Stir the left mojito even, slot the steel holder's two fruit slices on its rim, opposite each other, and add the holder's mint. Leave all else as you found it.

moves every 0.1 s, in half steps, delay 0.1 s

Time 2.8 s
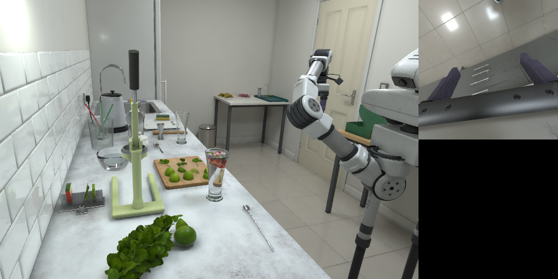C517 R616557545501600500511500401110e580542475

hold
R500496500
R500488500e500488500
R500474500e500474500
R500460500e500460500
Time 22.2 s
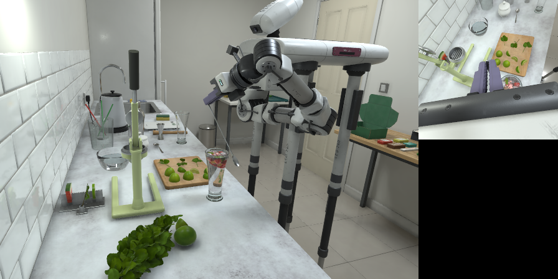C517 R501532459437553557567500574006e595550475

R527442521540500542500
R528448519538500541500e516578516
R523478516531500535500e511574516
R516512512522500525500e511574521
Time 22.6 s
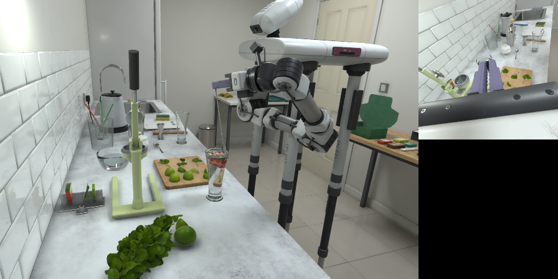C517 R507521463427516566567500574006e599565477

R509546505512500514500e507568520
R503564502
R500574500
R500576500
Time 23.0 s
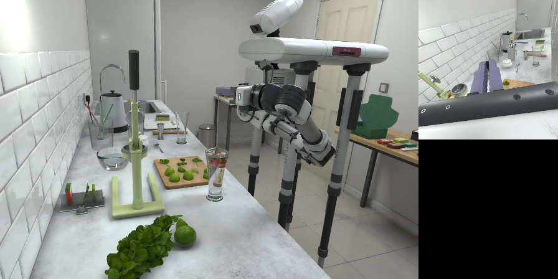C517 R509527464425499567567500575006e600579482

R500576500
R501576498e502540520
R501576498e504538521
R500574500e502536520
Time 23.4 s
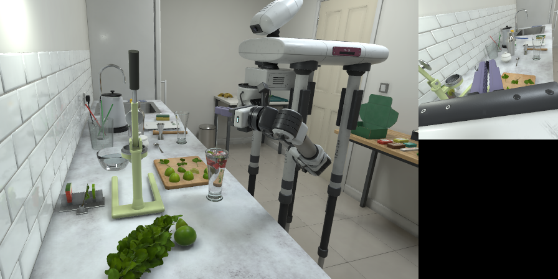C517 R509543464425499567567500575006e600589486

R500566500
R500554500
R494534499500502496500
R489514498501502494500
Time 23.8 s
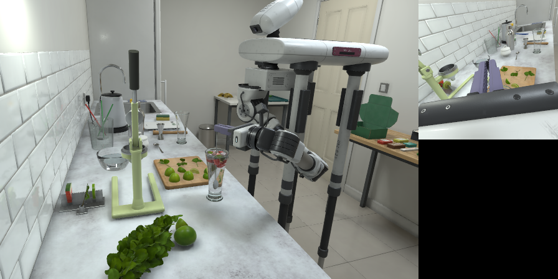C517 R509556464425500567567500575006e600597490

R494502487505500496500
R506500478508498502500
R523500486506500510500
R533498503498500515500
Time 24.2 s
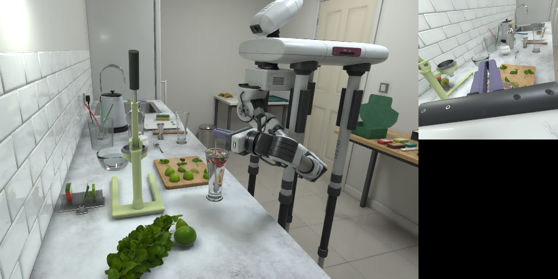C517 R508558462426499567567497574006e599597489

R524498526489500510500
R504500540485500502500
R478500533487500490500e501498498
R462500517493500484500
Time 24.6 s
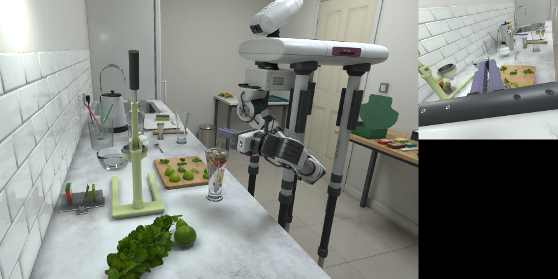C517 R512558466426498567567505574006e601600493

R461500491503500483500
R472500469512500488500
R499500460517500499500
R522500464515498509500
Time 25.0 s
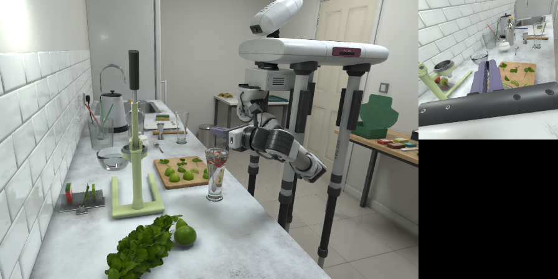C517 R505558465426505567567498574006e598597488

R537500485507498516500
R539498509497500517500
R525500532487500511500
R503500541483500501500e516504516
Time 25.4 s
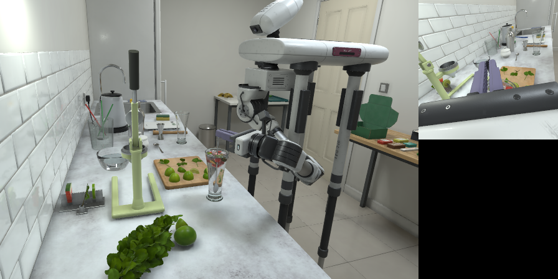C517 R511558462426495567567500574006e598601490

R479500534486500492500e512484500
R462500517493502484500
R462502489505500484500
R473502467512498488500
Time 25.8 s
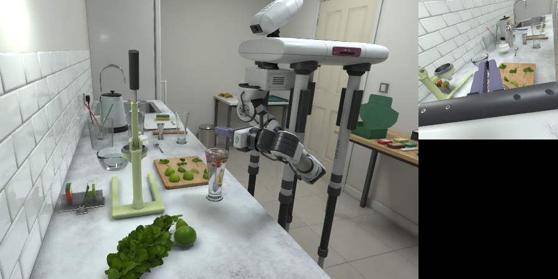C517 R508558468426504567567504574006e600599491

R499500460517498499500
R521498466515500509500
R536500487507500516500
R539498509495500516500
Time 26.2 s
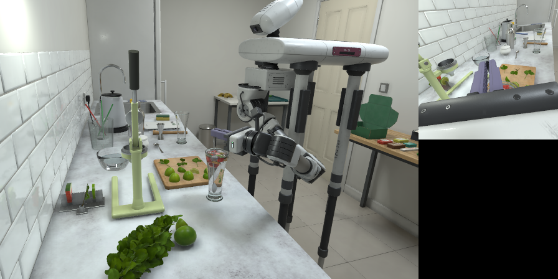C517 R507558461426499567567495574006e597598488

R525498532487500511500
R506500541483500501500
R478502533486500492500e512488500
R463500515493500484500
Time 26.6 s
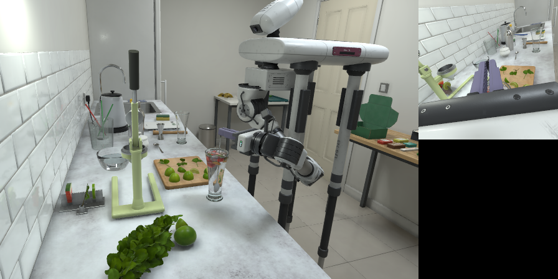C517 R512558466426498567567505574006e599602492

R461500491505500484500
R474500470513500489500
R498502461516500500500
R522500464514498508500
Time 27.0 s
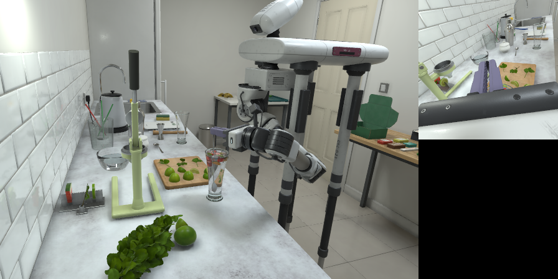C517 R505558465426504567567498574006e598597488

R537498485505498515500
R541498506497500517500
R528500512496500511500
hold
